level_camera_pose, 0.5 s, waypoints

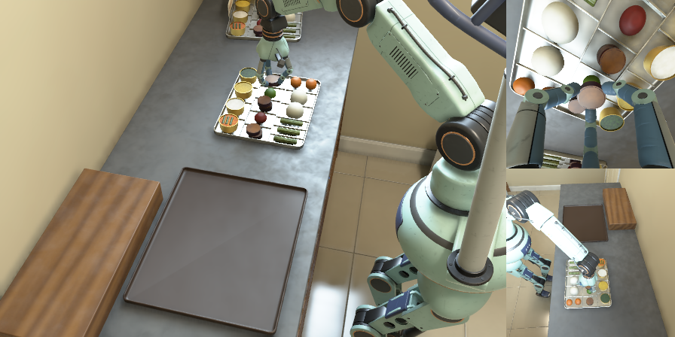R 49 991 1307, 1 100 -1, -96 1 27, 36, tips 0 -24 146, 23 13 146, -24 14 146. Base. Camera 1067, -1 73 68, 100 1 0
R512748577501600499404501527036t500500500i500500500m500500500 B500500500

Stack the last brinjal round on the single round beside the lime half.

R515752595500600500404500527021t500506498i494496498m507497498
